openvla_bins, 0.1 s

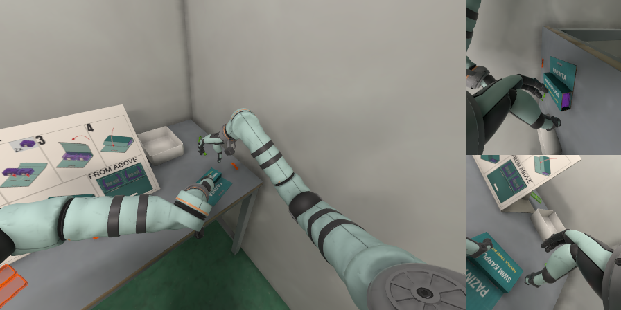R -83 3 620, -14 71 69, -88 -41 24, 60, tips 12 3 105, 18 76 105, 3 76 105. L -118 108 555, -56 16 81, -66 50 -56, 53, tips 13 -6 104, 23 -70 106, 3 -72 105. Base. Head -25 31. Camera 521, 9 -74 -67

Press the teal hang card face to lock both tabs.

127 122 128 128 128 128 191 128 128 128 128 128 128 128 128 128 128 129 114 128 128 128 170 128 128 128 128 128 128 128 128 128 128 128 128 128 128
